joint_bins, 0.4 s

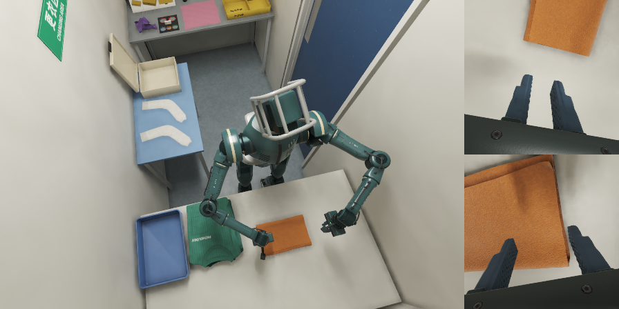R joints 63 34 -82 85 -105 73 -130, 489 -134 88, 0 17 -99, -1 -99 -17, 62. L joints 96 42 -102 94 95 -72 -40, 510 176 239, 8 -14 -99, -100 1 -8, 24. Torso joints 495. Base. Camera 533 -288 1505, -39 6 -92, 22 97 -3

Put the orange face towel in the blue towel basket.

125 126 127 124 126 124 126 145 128 128 128 128 128 128 128 55 128 128 128 128
